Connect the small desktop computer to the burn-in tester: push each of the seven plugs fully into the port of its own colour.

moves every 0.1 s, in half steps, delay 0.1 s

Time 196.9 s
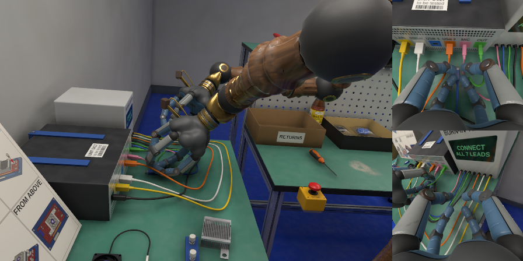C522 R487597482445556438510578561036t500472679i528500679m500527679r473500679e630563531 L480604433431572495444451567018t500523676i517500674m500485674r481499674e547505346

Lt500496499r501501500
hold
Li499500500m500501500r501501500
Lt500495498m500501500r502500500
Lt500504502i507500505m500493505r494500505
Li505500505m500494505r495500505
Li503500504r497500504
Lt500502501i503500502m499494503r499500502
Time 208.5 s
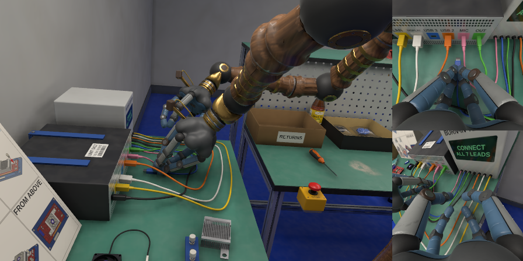C522 R488597482445556438510578561036t500472679i528500679m500527679r473500679e630563531 L485605434433574497444453568001t500511683i511501684m501491683r490501683e546495350

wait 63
Lt500489495m499511495r511499495
L497504497t500494496i491498496m499506497r507499497
Lt500499496i502498497m499498497r500499496
L497502497t500503497i502498495m499491499r496499496
Lt500501496i502498495m499489498r495499495
L497502497t500501497m499493494r496498495
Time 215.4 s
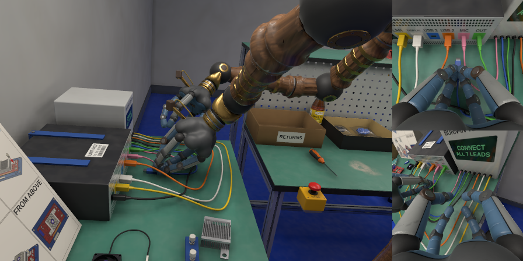C522 R487597482445556438510578561036t500472679i528500679m500527679r473500679e630563531 L484606434433575497444453568006t500513680i513501681m501488682r487501681e546495350

L500500492t500500499m499495495r497498496
L501498487500496500500
L499498482500492500500t500500501m500500501
L500498477500492500500m500503503r499499501
L500498475500492500500r501498502e499498498
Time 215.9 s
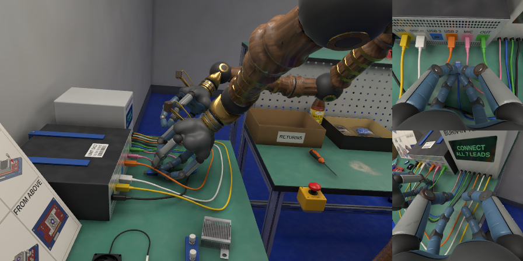C522 R487597482445556438510578561036t500472679i528500679m500527679r473500679e630563531 L483606431434575495442453566012t500514679i514500679m500483677r484500676e546495348

L498500476498490501500
L500500475498490501500
L500500475500490500500i501499500m500502500r502499501
L499498473500488500500m500501500
L499498473500488500500r501498501
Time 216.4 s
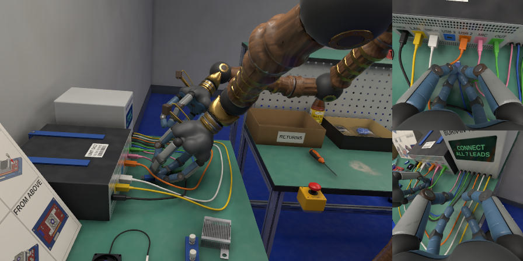C522 R488597482445556438510578561036t500472679i528500679m500527679r473500679e630563531 L483606424435575489436453561009t500514679i513500679m500486679r486501678e546495347

L498500478500492500500
L499500482500494500500
L500500485501494502500i502499501
L501500487501494502500
Li503499501
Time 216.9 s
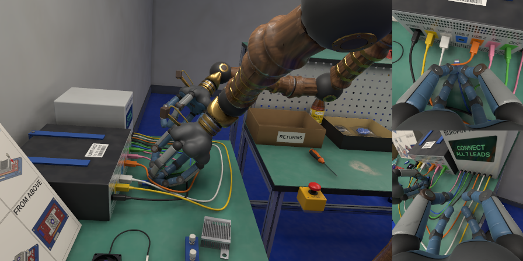C522 R488597482445556438510578561036t500472679i528500679m500527679r473500679e630563531 L482606420435574484432452556008t500514679i513500678m500486679r486500679e546495345

Lm500500499
hold
hold
L501498498t500502500i505499501m500498500r498497501
L503496497r497497501
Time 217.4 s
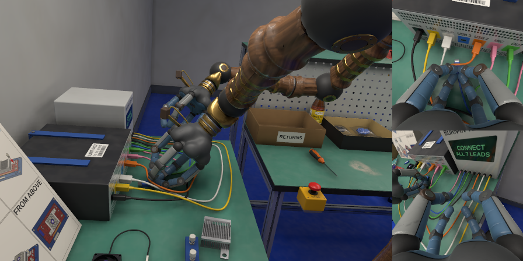C522 R487597482445556438510578561036t500472679i528500679m500527679r473500679e630563531 L482606419435574484431452555009t500514679i513500678m500486678r486500679e546495345

L504492499i506498502
L504486501
L509478504500502500500r498498500
L512472507500504500500r500501499
L515470508498506501500
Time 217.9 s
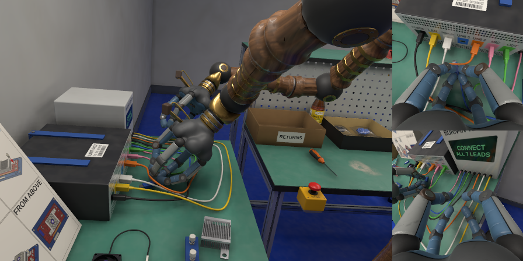C522 R487597482445556438510578561036t500472679i528500679m500527679r473500679e630563531 L484602420435574484432453556012t500516679i517499679m500485678r483498679e545492344

L516470506498506501500i502501501r501502500
L515474502501506502500i501501501
L512478497501504502500r500501500
L509484495i499501500
L508488498500502500500i497501499
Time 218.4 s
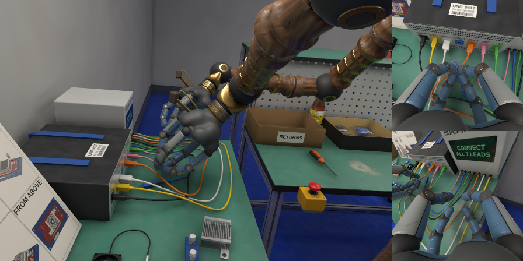C522 R487597482445556438510578561036t500472679i528500679m500527679r473500679e630563531 L487595421434574487435452559012t500516679i519499680m500485678r484500679e545488342

hold
Li498500499
hold
L501498498
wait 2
L502500499501496502500t500503500i503500500m500497500r497500500
L502502499499490502500t500508500i508500500m500491500r492500500
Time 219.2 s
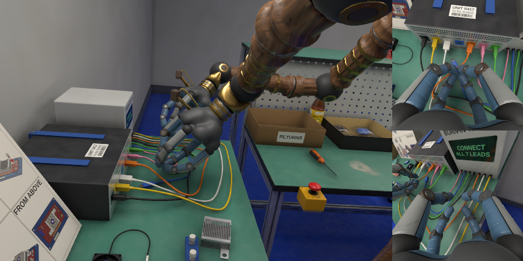C522 R487597482445556438510578561036t500472679i528500679m500527679r473500679e630563531 L487595421434574487436452560012t500516679i516500679m500485678r484500679e545487342

L502502501499484502500t500511500i512500500m500488500r488500500
L501502502499480504500t500509500
L499504502499476504500i506500500m500494501e508518544
L501506504499474504500
L501504504499476504500
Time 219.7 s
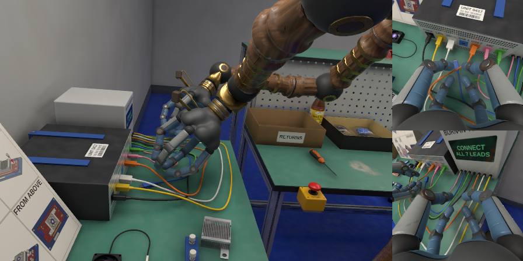C522 R487597482445556438510578561036t500472679i528500679m500527679r473500679e630563531 L487596421435572474427451547035t500527679i527500679m500473679r472500679e546492352

L501504502499478502500
L500504500499482502500
L499506498499488502500
L495506495499494502500
L490510492
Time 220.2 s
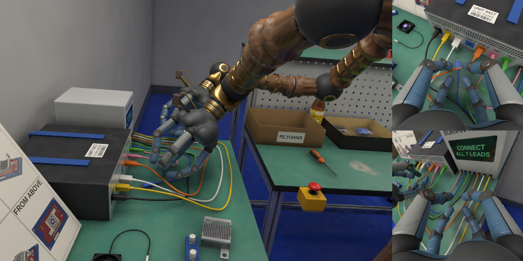C522 R487597482445556438510578561036t500472679i528500679m500527679r473500679e630563531 L486598421439570463421449535036t500528679i528500679m500472679r472500679e548496359

L489512490
L489514490m500501500
L490512492t500499500i499500500r501500500
L492510494t500497500i497500500m500503500r503500500
L497508495t500498499i497500499m500503499r503500499
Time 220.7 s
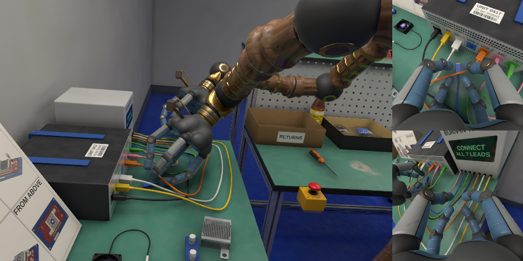C522 R487597482445556438510578561036t500472679i528500679m500527679r473500679e630563531 L483602419439570463421449535035t500527679i527500679m500473679r472500679e548499359

L501506496t500497499i495500498m500505498r505500498
L504502499t500496500i496500500m500504500r504500500
L504502499t500498499i498500499m500503499r502500499
L504502499t500498499i498500499m500503499r502500499
L504502501t500497501i498500501m500503501r502500501
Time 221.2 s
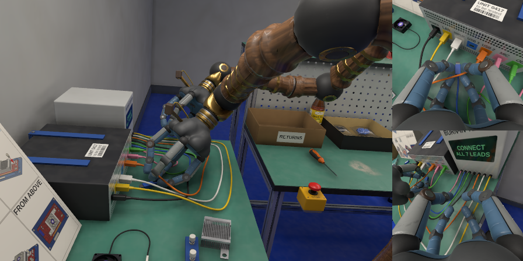C522 R487597482445556438510578561036t500472679i528500679m500527679r473500679e630563531 L482604419439570463421449535026t500523678i522500678m500478678r477500678e548500359

Lt500497501
L504498499t500496500i498500501m500502501r502500501
Li498500499m500503499r502500499
Lt500496498i495500498m500505497r505500498
hold
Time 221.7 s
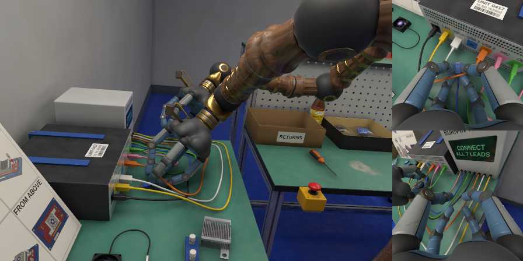C522 R487597482445556438510578561036t500472679i528500679m500527679r473500679e630563531 L483604419439570463421449535018t500520679i519500678m500482678r480500678e549500359

L499500498500498500500
L497502497
L497502495
L494500493t500499500
L492498492500502500500
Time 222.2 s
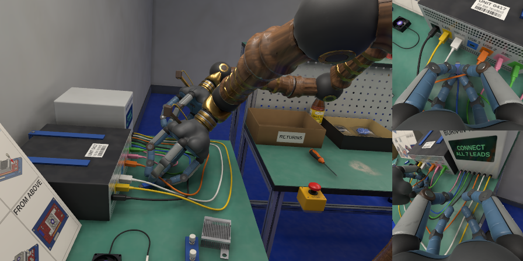C522 R487597482445556438510578561036t500472679i528500679m500527679r473500679e630563531 L481605419439570462421449535013t500517677i516500677m500485677r483500677e549501360

L490498492m500501500
L490498492500504500500
L492498494t500502501i503500502m500496502r498500502
hold
Lm500496502
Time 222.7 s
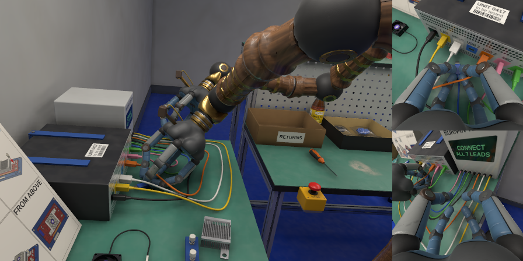C522 R487597482445556438510578561036t500472679i528500679m500527679r473500679e630563531 L479605418438570463422450537016t500518678i518500678m500483678r482500678e548501358

hold
hold
L499498498r499500500
L497498497
L497498495502498501500
hold
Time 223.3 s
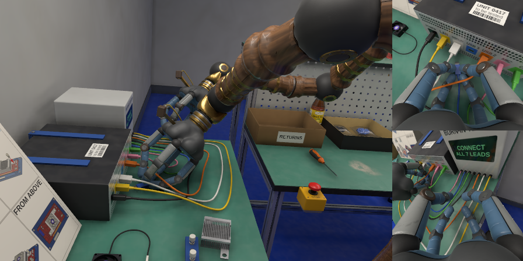C522 R487597482445556438510578561036t500472679i528500679m500527679r473500679e630563531 L478605417438570463422449536018t500519679i519500679m500481679r481500679e548501358

L501498498500500500500
L502496499
L504496501
L506494500
L506496500
